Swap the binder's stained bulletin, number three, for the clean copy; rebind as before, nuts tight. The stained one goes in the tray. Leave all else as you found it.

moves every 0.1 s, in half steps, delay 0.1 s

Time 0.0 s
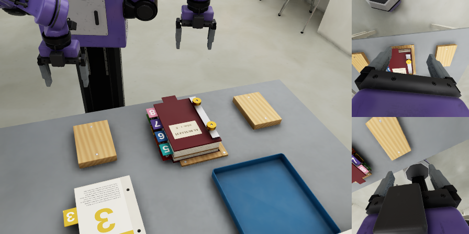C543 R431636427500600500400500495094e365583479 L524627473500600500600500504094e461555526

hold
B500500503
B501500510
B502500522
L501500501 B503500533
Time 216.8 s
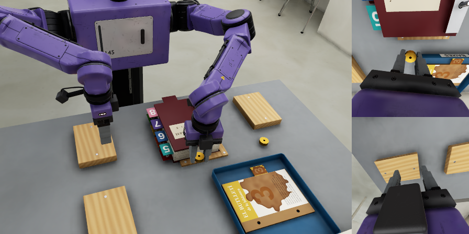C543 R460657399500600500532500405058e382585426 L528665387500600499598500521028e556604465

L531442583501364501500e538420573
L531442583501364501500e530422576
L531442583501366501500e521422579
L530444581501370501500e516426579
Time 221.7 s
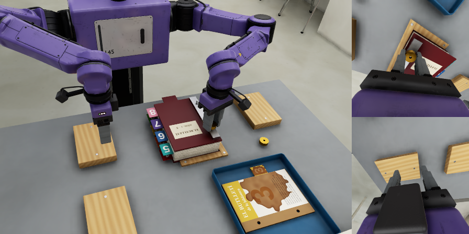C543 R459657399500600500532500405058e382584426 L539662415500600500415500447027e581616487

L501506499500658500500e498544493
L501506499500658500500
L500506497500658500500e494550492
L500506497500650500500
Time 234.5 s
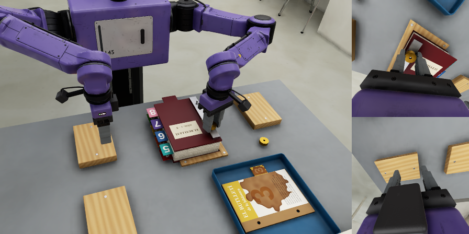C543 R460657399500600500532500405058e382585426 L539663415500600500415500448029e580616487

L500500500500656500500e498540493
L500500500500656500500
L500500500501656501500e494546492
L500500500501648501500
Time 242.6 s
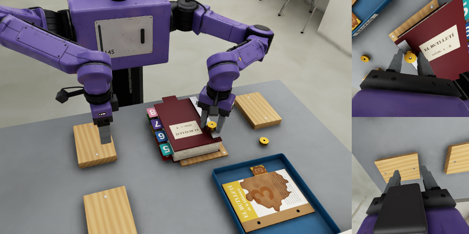C543 R460657399500600500532500405058e382584426 L539663415500600500405500533040e580624486

L500500500500350500500
L500500500500350500500e500462506
L500500500500348500500
L500500500500348500500e497466503
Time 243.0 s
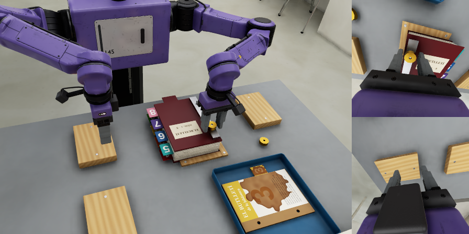C543 R460657399500600500532500405058e382584426 L539663415500600500411500455040e581618487

L500498500500348500500
L499498501500350500500e497464506
L499498501500350500500
L500500500500350500500e494464503
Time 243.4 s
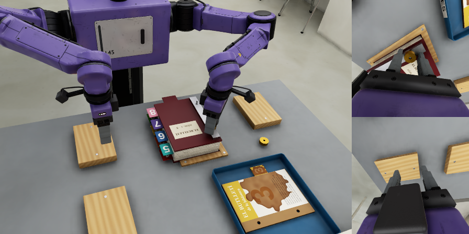C543 R460657399500600500532500405058e382585426 L539663415500600500471500404040e580612488

L500500500500350500500
L501500501500350500500e493466504
L501500501500348500500
L501500501501348501500e489462503
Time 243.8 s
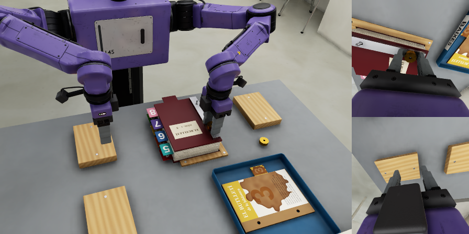C543 R460657399500600500532500405058e382584426 L539663415500600499548499412040e579606488

L500498500501348501500e487462502
L500500500500350500500
L500500500500350500500e484460502
L500500500501350499500
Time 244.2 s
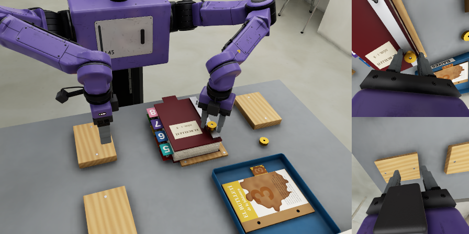C543 R460657399500600500532500405058e382585426 L539663415500600500597500474040e578600489

L500498500500348500500e482458502
L500498500500348500500
L501498501500348500500e479460502
L501500501500358500500
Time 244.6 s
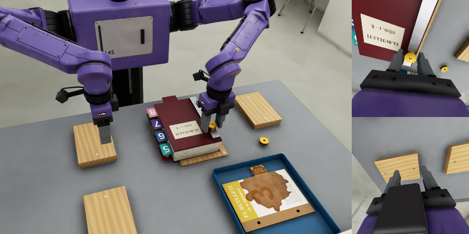C543 R460657399500600500532500405058e382585426 L539663415500600500585500552040e575593489

L501500501500394500500
L500500500500444500460
L500500500500516500500e506508500
L500500500500578500500
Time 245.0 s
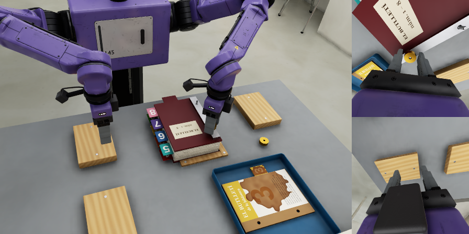C543 R460657399500600500532500405058e382585426 L539663415500600500539500592038e571588490

L500500500500620500500e524542498
L500500500500640500500
L500500500500646500500e524548498
L500500500500648500500
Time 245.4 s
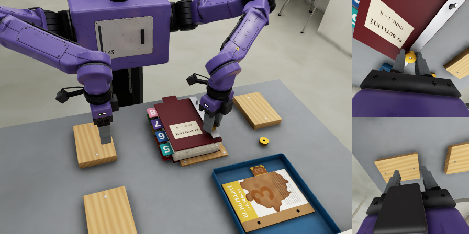C543 R460657399500600500532500405058e382585426 L539663415500600500578500563029e574593489

L500500500500650500500
L500500500500650500500e517544497
L500500500500650500500
L500500500500650500500
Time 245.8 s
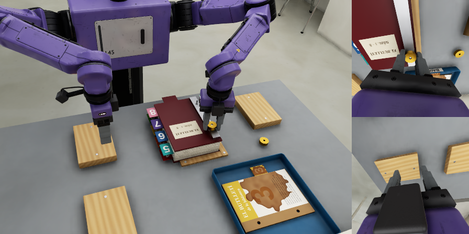C543 R460657399500600500532500405058e382585426 L539663415500600500599500489029e577599489

L500500500500650500500e513542498
L500500500500650500500
L500500500500650500500
L500500500500650500500e508540497
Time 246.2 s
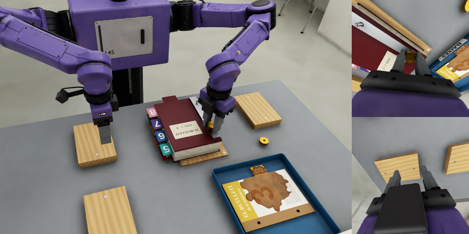C543 R460657399500600500532500405058e382585426 L539663415500600500562500421029e579605488

L500500500501650501500
L500500500501650501500e506540494
L500500500501650501500
L500500500501652501500e504542496
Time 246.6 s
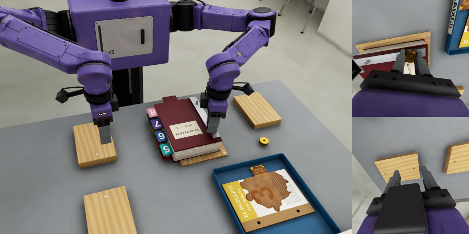C543 R460657399500600500532500405058e382585426 L539663415500600500488500401029e580611488

L500500500500652500500
L500500500500652500500
L500500500500650500500e500538494
L500500500500650500500
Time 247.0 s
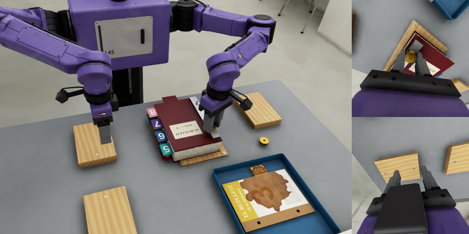C543 R460657399500600500532500405058e382585426 L539663415500600500420500440029e581617487

L500500500500650500500e500542494
L500500500500644500500
L500500500500608500500
hold
